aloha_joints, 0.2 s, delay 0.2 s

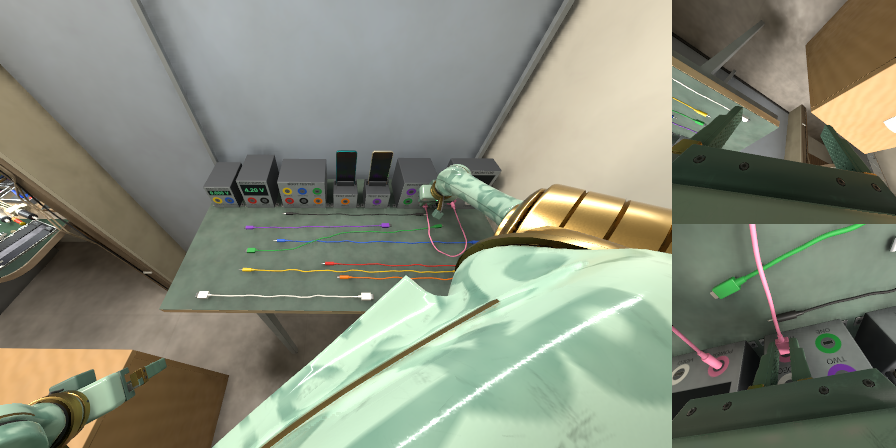R joints -12 54 13 73 64 -60 39, 335 -682 53, 33 -28 -90, 65 76 0, 16. L joints -1 24 -11 131 59 -116 53, 373 238 144, 40 -9 -91, 19 98 -1, 110. Torso joints 429. Base. Head -40 51. Camera 97 -50 660, 48 -40 -78, -64 -77 0
[-0.024, 0.423, -0.186, 2.281, 1.029, -2.029, 0.924, 1.00, -0.215, 0.934, 0.233, 1.276, 1.111, -1.054, 0.688, 0.14, 0.429, 0.000, 0.000, 0.000, -0.691, 0.894]

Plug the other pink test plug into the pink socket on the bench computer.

[-0.024, 0.423, -0.186, 2.281, 1.028, -2.029, 0.924, 1.00, -0.223, 0.934, 0.239, 1.283, 1.111, -1.054, 0.692, 0.27, 0.429, 0.000, 0.000, 0.000, -0.690, 0.894]
